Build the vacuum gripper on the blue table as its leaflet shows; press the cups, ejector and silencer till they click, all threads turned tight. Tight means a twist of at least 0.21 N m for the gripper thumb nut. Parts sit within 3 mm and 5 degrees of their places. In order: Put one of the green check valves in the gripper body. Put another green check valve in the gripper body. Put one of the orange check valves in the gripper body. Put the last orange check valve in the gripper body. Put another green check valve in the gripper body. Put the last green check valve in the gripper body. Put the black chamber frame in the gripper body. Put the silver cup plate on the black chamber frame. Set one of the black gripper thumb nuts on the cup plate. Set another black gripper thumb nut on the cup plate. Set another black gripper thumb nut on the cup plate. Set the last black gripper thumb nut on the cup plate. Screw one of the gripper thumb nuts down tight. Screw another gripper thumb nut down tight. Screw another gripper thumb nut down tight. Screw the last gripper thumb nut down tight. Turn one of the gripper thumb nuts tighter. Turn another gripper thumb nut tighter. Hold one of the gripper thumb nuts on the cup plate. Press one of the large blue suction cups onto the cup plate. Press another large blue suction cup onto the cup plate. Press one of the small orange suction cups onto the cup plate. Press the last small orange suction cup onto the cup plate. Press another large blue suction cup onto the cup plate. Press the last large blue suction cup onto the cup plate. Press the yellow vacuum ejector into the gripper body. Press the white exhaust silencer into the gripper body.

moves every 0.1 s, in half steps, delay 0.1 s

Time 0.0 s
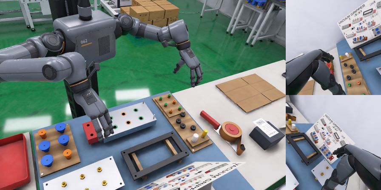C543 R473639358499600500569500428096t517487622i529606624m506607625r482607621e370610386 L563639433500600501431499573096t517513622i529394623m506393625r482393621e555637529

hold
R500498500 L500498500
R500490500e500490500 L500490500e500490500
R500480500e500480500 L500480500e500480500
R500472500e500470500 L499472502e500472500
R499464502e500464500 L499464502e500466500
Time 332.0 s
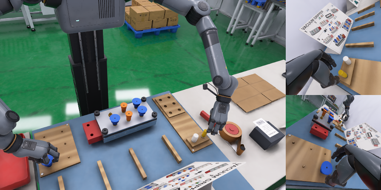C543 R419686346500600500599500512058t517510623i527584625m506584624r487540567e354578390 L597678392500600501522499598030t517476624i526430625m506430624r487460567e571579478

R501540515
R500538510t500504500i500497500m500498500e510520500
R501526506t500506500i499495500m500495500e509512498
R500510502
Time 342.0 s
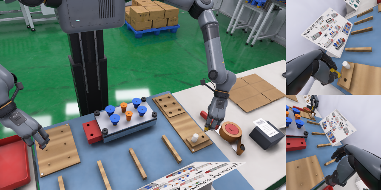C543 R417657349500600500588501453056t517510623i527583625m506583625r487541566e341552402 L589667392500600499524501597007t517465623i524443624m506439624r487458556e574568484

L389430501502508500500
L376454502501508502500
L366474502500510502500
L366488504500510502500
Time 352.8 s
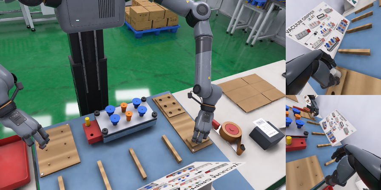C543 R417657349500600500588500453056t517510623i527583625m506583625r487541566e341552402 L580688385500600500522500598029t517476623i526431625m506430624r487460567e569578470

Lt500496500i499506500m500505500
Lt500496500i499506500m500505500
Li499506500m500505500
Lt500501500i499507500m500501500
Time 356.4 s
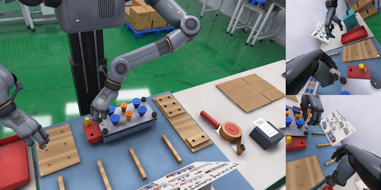C543 R417657349500600500588500453056t517510623i527583625m506583625r487541566e341552402 L466661381500600500553500585014t516469623i525440624m506437624r487458557e551592447

L469560501
L491544502e483522502
L500524502
L502510500
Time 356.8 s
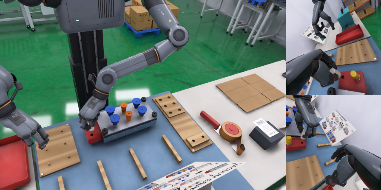C543 R417657349500600500588500453056t517510623i527583625m506583625r487541566e341552402 L459671381500600500554500584014t516469623i525440624m506437624r487458557e546598447

hold
hold
hold
L502500500
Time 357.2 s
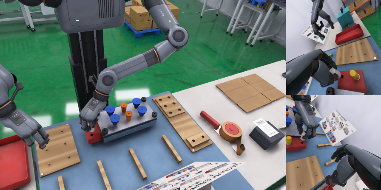C543 R417657349500600500588500453056t517510623i527583625m506583625r487541566e341552402 L459672381500600500554500584014t516469623i525440624m506437624r487458557e546598447

hold
hold
hold
L498512500498500500500
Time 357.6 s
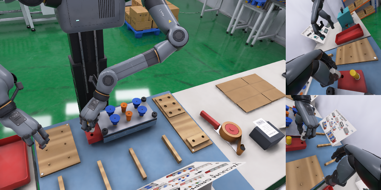C543 R417657349500600500588500453056t517510623i527583625m506583625r487541566e341552402 L459672381500600500554500584014t516469623i525440624m506437624r487458557e546598447

L496526499496500501500
L498532500
L500530500
L500528500t508458478m500523488r500499499
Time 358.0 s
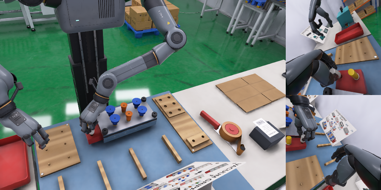C543 R417657349500600500588500453056t517510623i527583625m506583625r487541566e341552402 L459677381500600498554502584014t516469623i525440624m506437624r487458557e544602449

L500528500
L500526500
L504532501t507458477m500521489
L502524500
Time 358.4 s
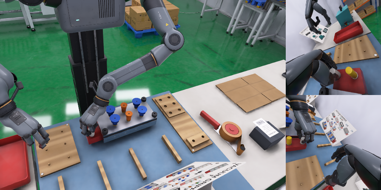C543 R417656350500600500588500453056t517510623i527583625m506583625r487541566e341552402 L458680381499600497554503584014t516469623i525441624m506437624r486457556e542604450

L502514500502500499500
L502504500
L502496500
L502496500
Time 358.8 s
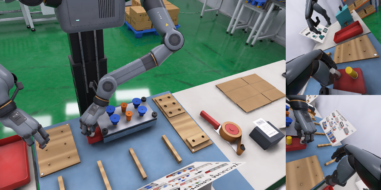C543 R417657349500600500588500453056t517510623i527583625m506583625r487541566e341552402 L458680381500600498554502584014t516469623i525441624m506437624r486457556e543603450

L502496500
hold
hold
L502496500
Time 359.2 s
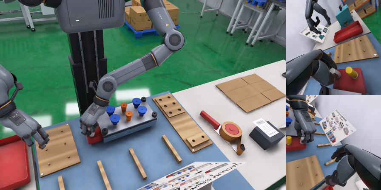C543 R417657349500600500588500453056t517510623i527583625m506583625r487541566e341552402 L459680381500600498554502584014t516469623i525440624m506437624r486457556e543603450

hold
Lt505467486i499518493m500517493
Lt501488497i499506498m500506498
Lt500501500i500499500m500499500
Lt500501500
Lt500501499i500499499m500499499
Lt500502499i500499499m500498499
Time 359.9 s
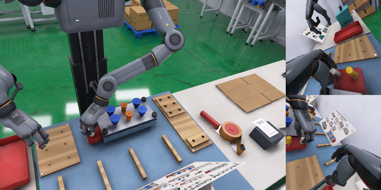C543 R417657349500600500588500453056t517510623i527583625m506583625r487541566e341552402 L459680381500600498554502584019t516472623i525438625m506434624r486457556e543603450

Lt500505500i501494500m500495500r500501502
L500500500t500509500i501489500m500490500r500501505
Lt500506501i501489500m500493501r500503507
Li500495500m500498500r500502507
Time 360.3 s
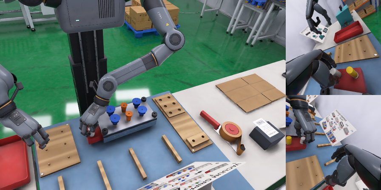C543 R417657349500600500588500453056t517510623i527583625m506583625r487541566e341552402 L459679381500600498554502584035t516479623i526428624m506426624r487459561e543603450

Lm500502500r500501505
Lr500500503
Lt501499500i500501500r500500502
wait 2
L500482500
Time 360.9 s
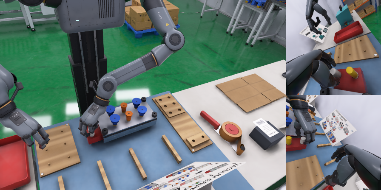C543 R417657349500600500588500453056t517510623i527583625m506583625r487541566e341552402 L459679381500600498554502584034t517479623i526428624m506428624r487460566e543603450

L502458500e517474490
L512426503e531456489
L527406508500498500500e546444496
L558416517502492500500
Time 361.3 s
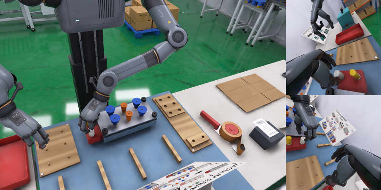C543 R417657349500600500588500453056t517510623i527583625m506583625r487541566e341552402 L460668381500600498554502584034t517479623i526428624m506428624r487460566e550595448

L591438525502488500500
L616466533502486500500
L629488536500486500500e566452587
L635500537502484499500
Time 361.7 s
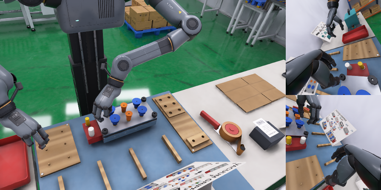C543 R417657349500600500588500453056t517510623i527583625m506583625r487541566e341552402 L480657387499600498546502589034t517479623i526428624m506428624r487460566e565585463

L633502537502484499500
L631502537502484500500
L630502534500484500500
L632500535500484500500e518438574
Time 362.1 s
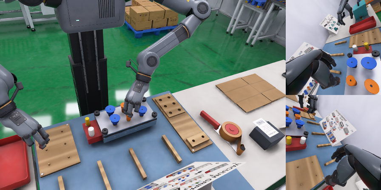C543 R417657349500600500588500453056t517510623i527583625m506583625r487541566e341552402 L509657394500600499535501594034t517479623i526428624m506428624r487460566e573574484

L633502537502484499500e512436571
L632500535502484499500e504444561
L629502536502484500500
L626500533502486500500
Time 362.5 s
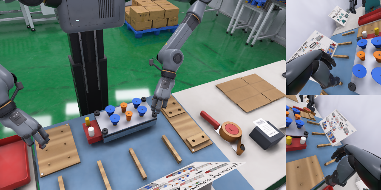C543 R417657349500600500588500453056t517510623i527583625m506583625r487541566e341552402 L538657402500600499524501597034t517479623i526428624m506428624r487460566e574561498

L614500531502486500500
L587500522500490500500
L554500515500494498500
L525500508500496498500
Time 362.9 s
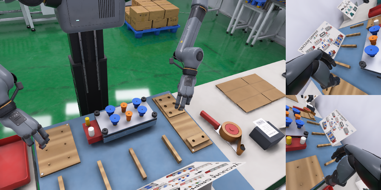C543 R417657349500600500588500453056t517510623i527583625m506583625r487541566e341552402 L559657408499600500516500599034t517479623i526428624m506428624r487460566e574555502

hold
hold
hold
hold
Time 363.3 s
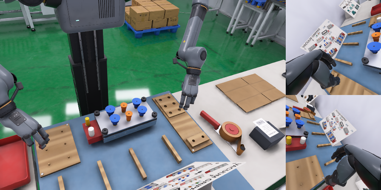C543 R417657349500600500588500453056t517510623i527583625m506583625r487541566e341552402 L561657409500600500514500599034t517479623i526428624m506428624r487460566e574554503

hold
hold
hold
hold
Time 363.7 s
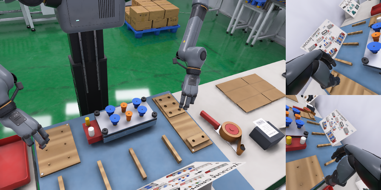C543 R417657349500600500588500453056t517510623i527583625m506583625r487541566e341552402 L561657409500600500514500599034t517479623i526428624m506428624r487460566e574555503

hold
hold
hold
hold
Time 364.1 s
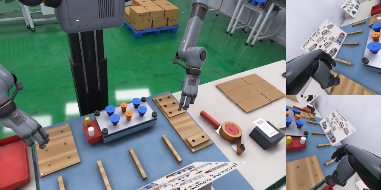C543 R417657349500600500588500453056t517510623i527583625m506583625r487541566e341552402 L561657409500600500514500599034t517479623i526428624m506428624r487460566e574555503

done
